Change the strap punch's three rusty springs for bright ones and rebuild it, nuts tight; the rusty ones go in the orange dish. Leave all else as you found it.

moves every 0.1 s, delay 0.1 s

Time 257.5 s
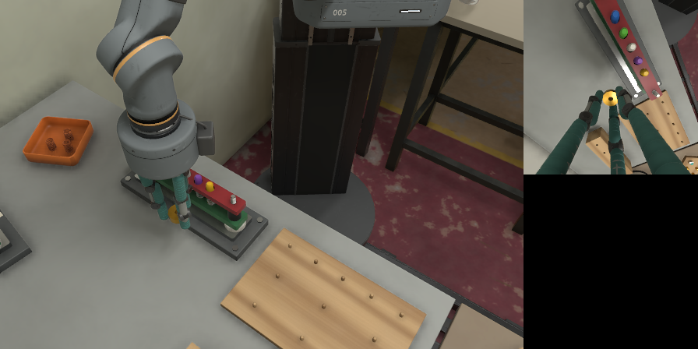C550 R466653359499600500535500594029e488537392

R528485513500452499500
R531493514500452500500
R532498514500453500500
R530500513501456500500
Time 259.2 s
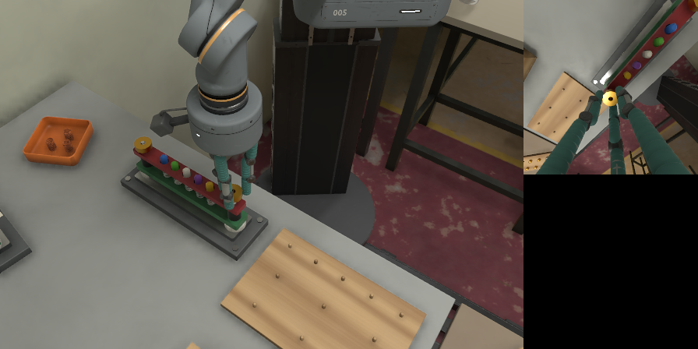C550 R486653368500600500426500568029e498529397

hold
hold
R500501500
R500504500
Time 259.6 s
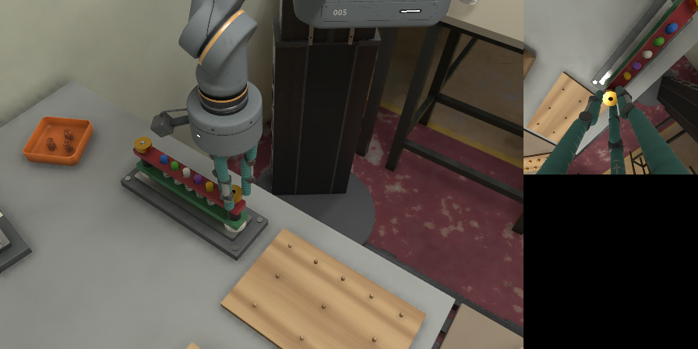C550 R486654368500600500426500568029e498529396

R500505500
R500505500500503500500
R500503500500520501500
R500502500500539500500
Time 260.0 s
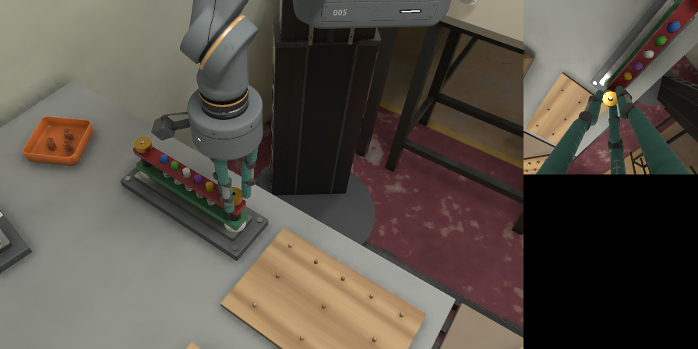C550 R486655368500600500427500569029e498530395

R500502500500551500500
R500502500501557500500
R500502500500559500500
R500502500500560500500
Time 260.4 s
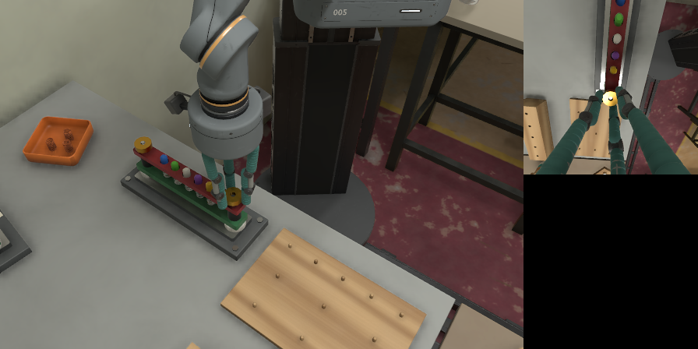C550 R486655368500600500489500599029e499530394

R500502500501560500500
R500502500501560500500
R500502500501561500500
R500502500501560500500
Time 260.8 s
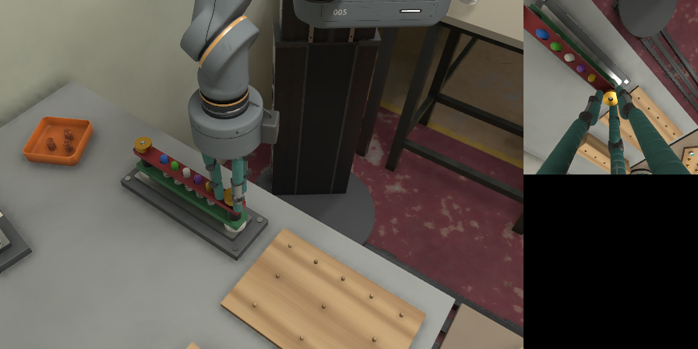C550 R486655368500600500562500579029e500530393

R500502500501560500500
R500502500501560500500
R500502500501559499500
R500502500500559499500
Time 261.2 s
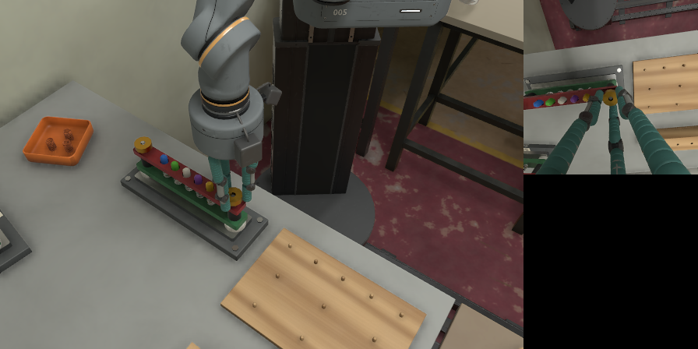C550 R486655368500600500599500489029e502530393

R500502500500560500500
R500502500501560499500
R500502500500560499500
R500502500500560500500
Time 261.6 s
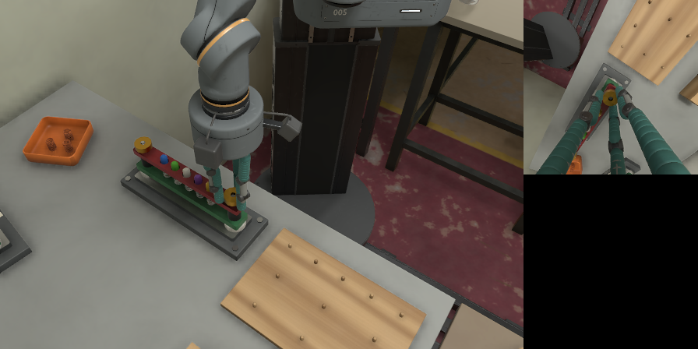C550 R486655368500600500554500416029e504531393

R500502500500560500500
R500502500500560500500
R500502500500560500500
R500502500500560500500
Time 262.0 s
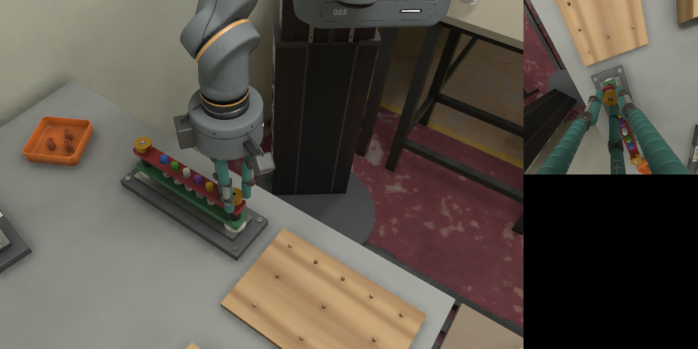C550 R486655368500600500467500405029e507531393

R500502500500560499500
R500502500500559499500
R500502500500560500500
R500502500500560500500
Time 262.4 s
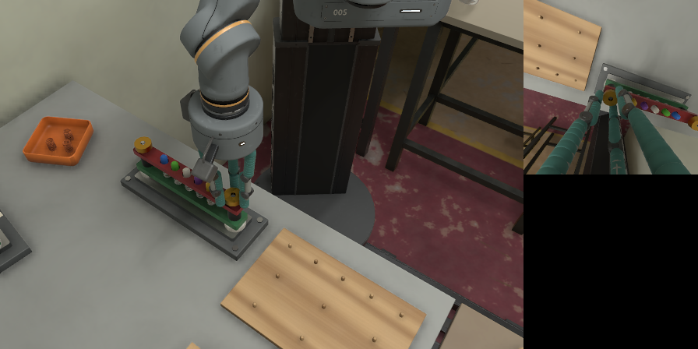C550 R486655368500600500406500466029e509533393

R500502500500555499500
R500502500500547499500
R500502500500529500500
hold
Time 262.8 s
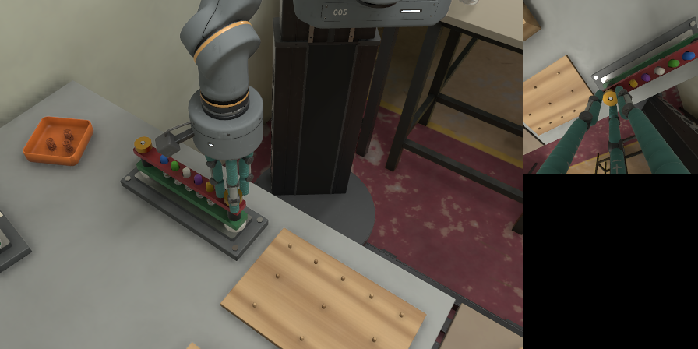C550 R486655368500600500411500545029e511534394

R500501500500502499500
hold
hold
R500502500500500500510
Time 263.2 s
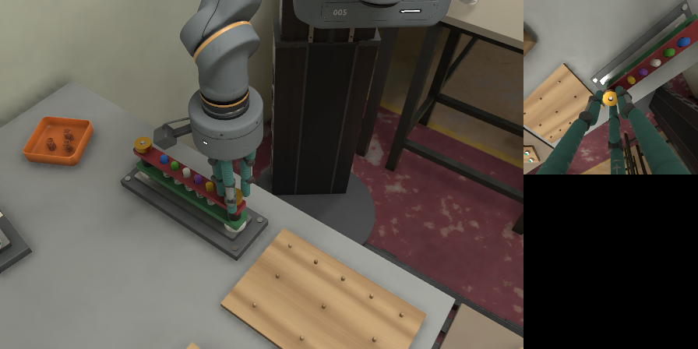C550 R486655368500600500415500553029e511534394

hold
hold
hold
R500499500500497499500
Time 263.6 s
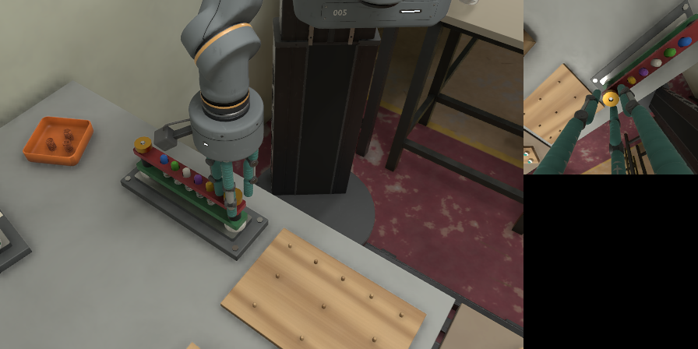C550 R486656368500600500415500553040e511534394

R500499500500481500500
R499500500500463500500
R500501500500450500500
R500500500500443500500
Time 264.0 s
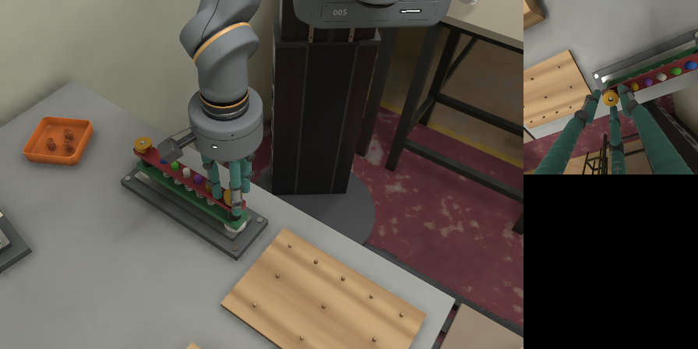C550 R486656368500600500402500517040e510534394

R500500500500441500500
R500500500499441500500
R500500501500441499500
R500500500500441499500
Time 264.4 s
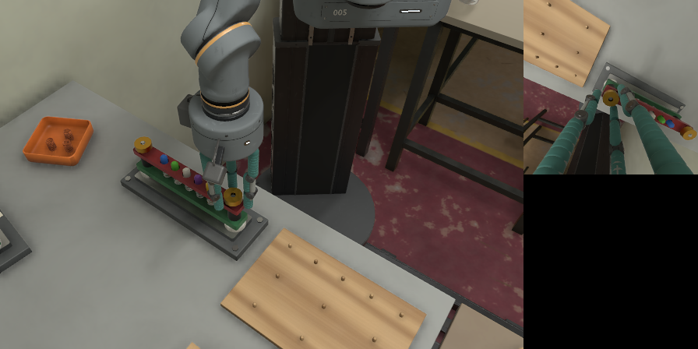C550 R486656368500600500425500434040e508533393

R500500500500442500500
R500500500499441500500
R500500500500440499500
R500500500500441499500
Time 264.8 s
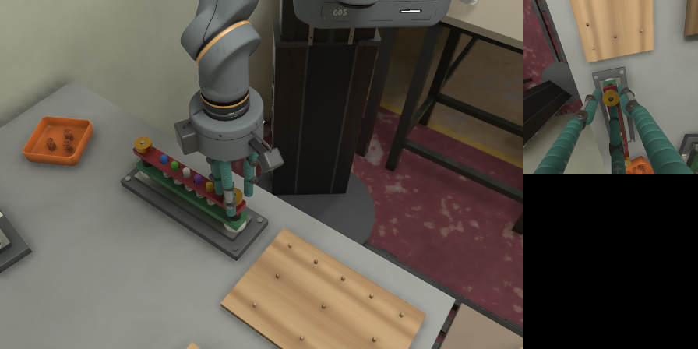C550 R486656368500600500504500400040e506532393

R500500500500441500500
R500500500499441500500
R500500500500441499500
R499500501500441499500
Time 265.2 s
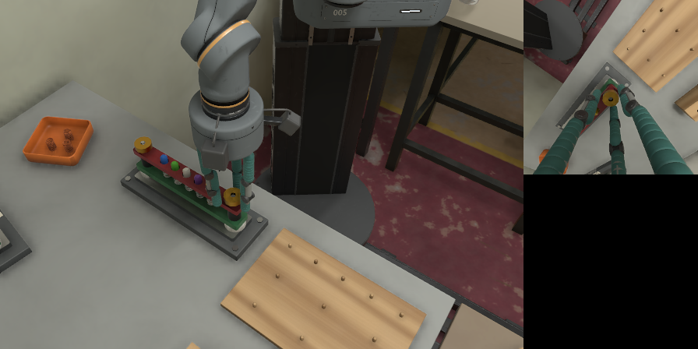C550 R486656368500600500581500441040e504531392

R499500500500441500500
R500500500500441500500
R501500500500441500500
R500500500500441499500
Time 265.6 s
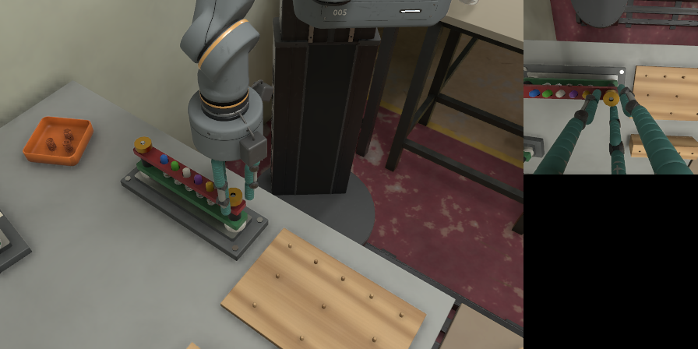C550 R486656368500600500596500527040e502530392

R500500500500442499500
R500500500500441500500
R500500500499441500500
R500500500500441499500
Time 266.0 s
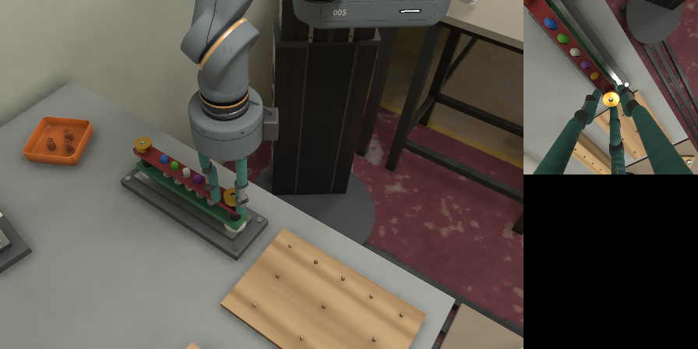C550 R486656368500600500550500587040e500530393

R500500501500442499500
R500500500500442500500
R500500500500447500500
R500500500500454500481
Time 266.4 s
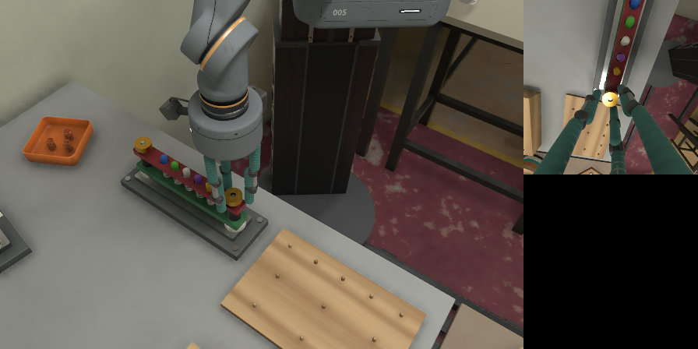C550 R486656368500600500464500593040e498530394

R500500500499471500500
R500500500499488500500
R500500500
hold
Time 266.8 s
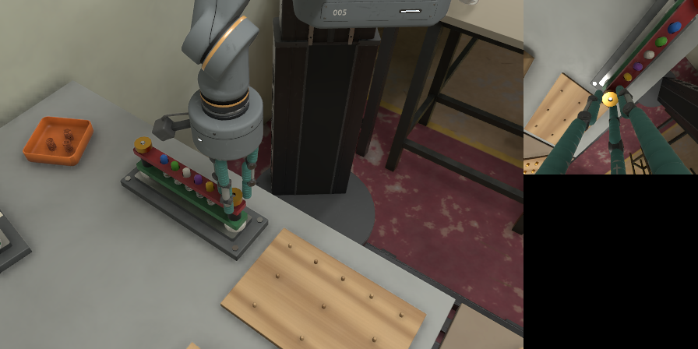C550 R486656368500600500426500567032e498530395

hold
hold
hold
hold
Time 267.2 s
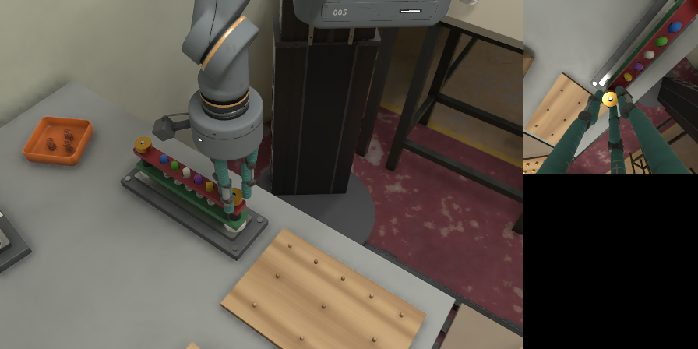C550 R486656368500600500426500567031e498530395

R500500501501520499500
R500500501501541499500
R500500501500551500500
R500500501501557500500
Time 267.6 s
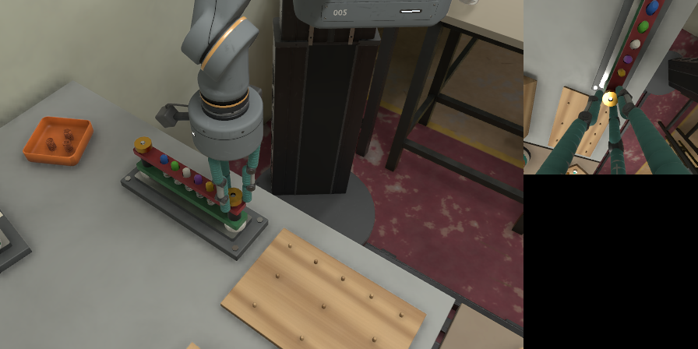C550 R486656368500600500458500591031e498530395

R500500500501559499500
R500500500500559500500
R500500501500558500500
R499500501500559500500
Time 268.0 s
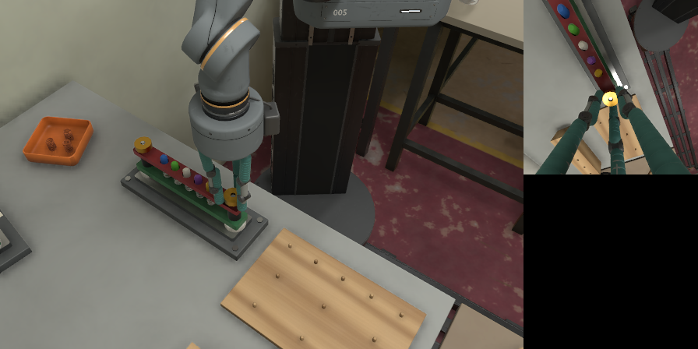C550 R486656368500600500544500590030e500530393

R499500501500559500500
R499500500500559500500
R499500500500559500500
R499500501500559500500
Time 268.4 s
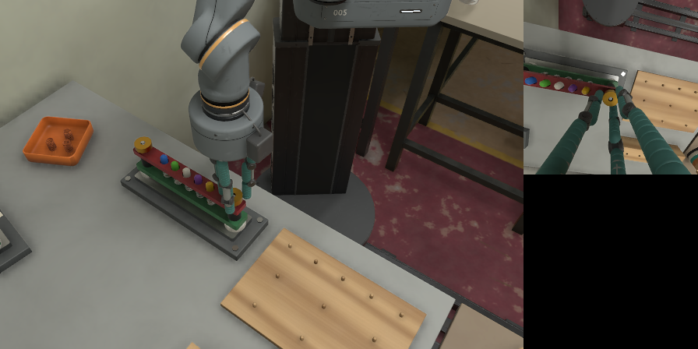C550 R486656368500600500595500532030e501530393

R499500501500559500500
R499500501500559500500
R500500500500559500500
R500500500500559500500
